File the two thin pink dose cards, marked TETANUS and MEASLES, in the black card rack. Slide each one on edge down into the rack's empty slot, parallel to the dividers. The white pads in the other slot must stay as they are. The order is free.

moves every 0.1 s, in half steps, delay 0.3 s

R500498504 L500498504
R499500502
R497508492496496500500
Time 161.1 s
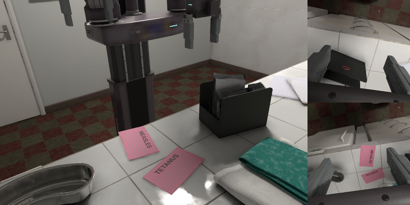C527 R461519400500600500583500555094e455425460 L537544428500600500584500555094e534442480

R494520475490488502500
R491536457484480506500
R488550440479472508500
R487564426474464510500
R489574416469454510500
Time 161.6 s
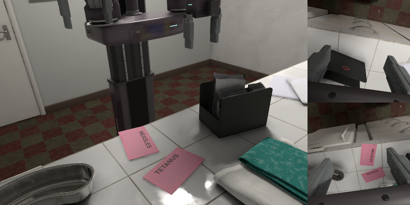C527 R460522396500600496580503560094e456427456 L537544428500600500584500555094e534442481

R496582412465446510500
R505588417462440511500
R519590423458436510500
R533588436457432509500 L501498503
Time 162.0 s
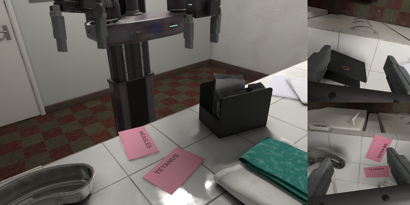C527 R458537380497597477560520577094e456433442 L537544428500600500584500555094e534442481

R546584452455430506500
R556576473453430503500
R564568494455436497500e494588451 Le501500498
R563554511454442495500
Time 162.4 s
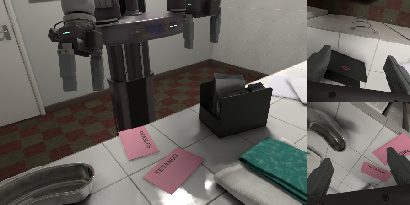C527 R462556365506587452519547586094e457447427 L537544428500600500584500555094e534442481

R557538525454448495500
R547524537457456494500
R541514540461466494500
R533506539468474492500
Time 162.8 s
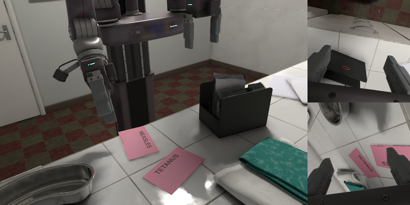C527 R474570363532569435484572568094e455464418 L537544428500600500584500555094e534441481

R525500533475482493500
R517498525481488494500
R510498518488492497500
hold
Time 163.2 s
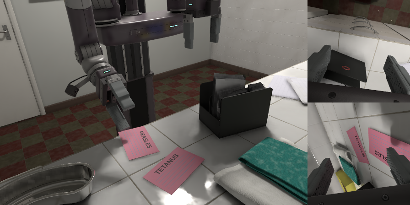C527 R482573370550550429474586543094e453475415 L537544428500600500584500555094e534441480

R500498504498500499500
hold
R501498503
hold
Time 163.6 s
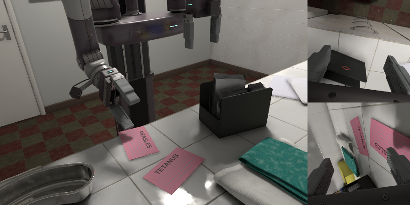C527 R484573373554544428474590535094e452478415 L537544428500600500584500555094e534442480

hold
R500496504
R502494505
hold
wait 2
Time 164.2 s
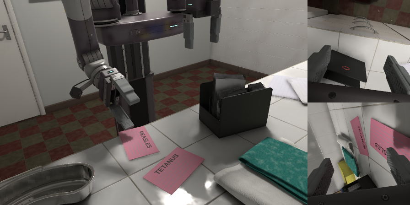C527 R484573373554544428474590535094e452478415 L537544428500600500584500555094e534442480

R503506497500500500466
R510514492
R516526483
R521534479
R519534482
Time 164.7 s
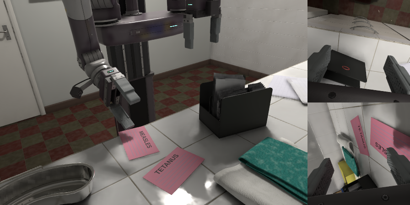C527 R484574372554544428474590535077e453480414 L537544428500600500584500555094e534442480

R512528488
R505518498
R501510503
R500506504
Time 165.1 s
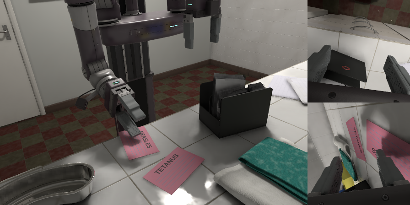C527 R488581368554544428474590535060e457486412 L537544427500600500584500555094e534441480

hold
hold
R495504511
R488504521
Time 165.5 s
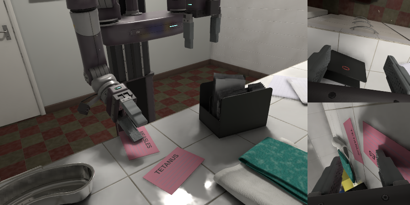C527 R488582367554543428474590535059e457488412 L537544428500600500584500555094e534442480

R483502532
R478498538500498500500
R475492535499496497500
R475484531498492495500
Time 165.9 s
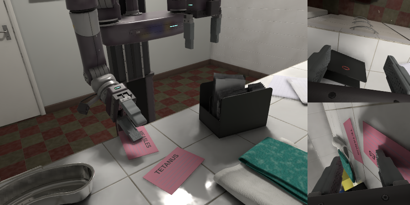C527 R487582369554543427474590534059e455488412 L538544428500600501584500555094e534442480

R465476530492484490500
R450478539488478483500
R435484547482472477500
R428492553478468475500
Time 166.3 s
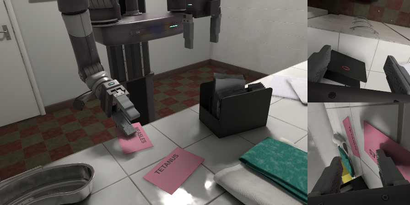C527 R482580375558540429475592532060e445488413 L537544428500600500584500555094e534442480

R433510551478466475500
R448528542480468476500
R470546528483470479500
R487554514486476483500
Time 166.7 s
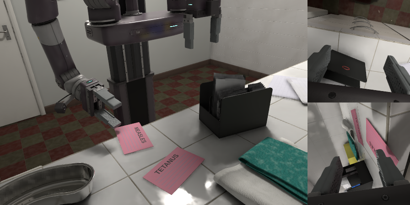C527 R468578385576521439485598515060e420499419 L537544428500600500584500555094e534441480

R497548507491482487500
R500532504494490493500
R500514504497496497500
R500502504498500499500
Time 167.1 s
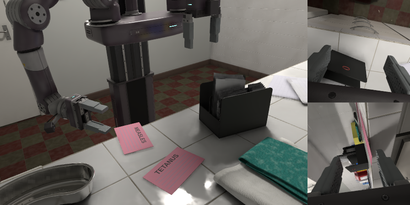C527 R463588389589503454498600502060e414519422 L537544428500600500584500555094e535442480

hold
hold
R511498494500500500466
R523498488
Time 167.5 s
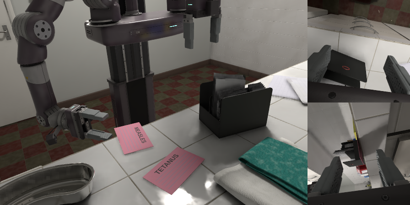C527 R463591390590499457500600500060e415523422 L537544428500600500584500555094e534441480

R536498483
R544498480501500503500
R535498485
R521498492
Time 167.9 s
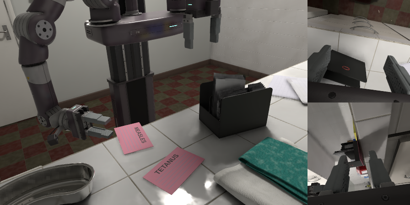C527 R466591388590499457500600500026e418523420 L537544428500600500584499555094e534442480

R509498500
hold
hold
hold
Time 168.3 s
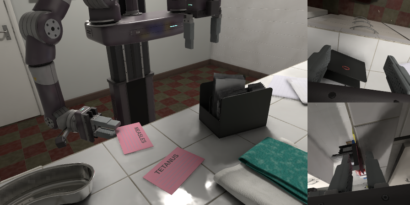C527 R472591385590501457499600500026e423522417 L537544428500600500584500555094e534441480

R501498503500500500493
hold
R501498503500500500493
hold
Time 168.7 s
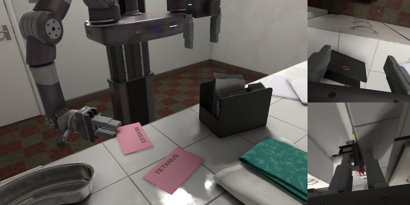C527 R472591385590501457499600500024e423522417 L537544428500600500584500555094e534442480

R501498503500500500496
hold
R501498503498500499497
hold
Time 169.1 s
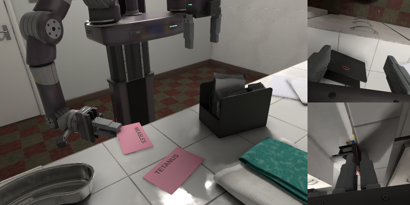C527 R472591385590501457499600500006e423522417 L537544428500600500584500555094e534442480

R499496502
R501490503
R502480505499498502497
R507462508491492505504
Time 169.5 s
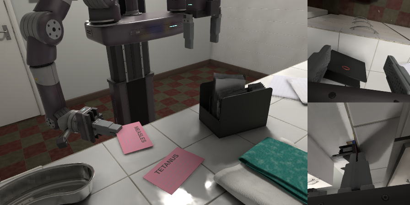C527 R472591385590500457500600500002e423523417 L537544428500600500584500555094e534442480

R515440511482486510500
R525420518470478513500
R534410522461470518500
R542408523455462522500
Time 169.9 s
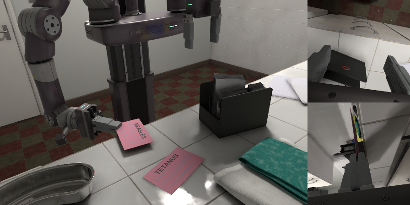C527 R473586385592501460497600496002e423515416 L537544428500600500584499555094e534442480

R546414521450460524500
R550422516450460524500
R553430513450460524500
R559436511448458523500
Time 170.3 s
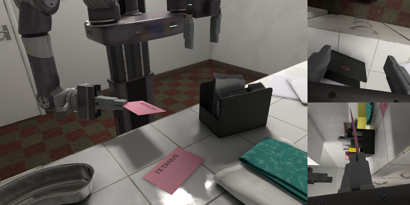C527 R481568389598507480487594467002e430494414 L537544428500600501584499555094e534442480

R566442510448458523500
R575448509449460525500
R586452508449460525500
R593458507450460524500
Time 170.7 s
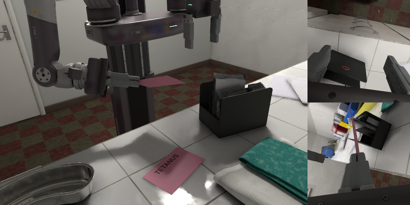C527 R492555390598521503486573433002e442476415 L537544428500600501584499555094e534442480

R599464505450460524500
R603474500449460525500
R604482498452462524500
R598488496455464522500
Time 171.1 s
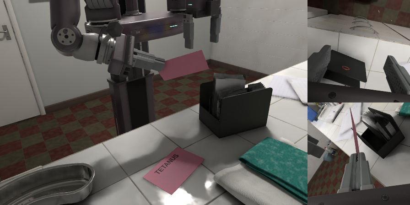C527 R510546391589542519499543410002e458463421 L537544428500600501584499555094e534442480

R589492496459468519500
R566496499469478515500
R542498499478486510500
R520498500
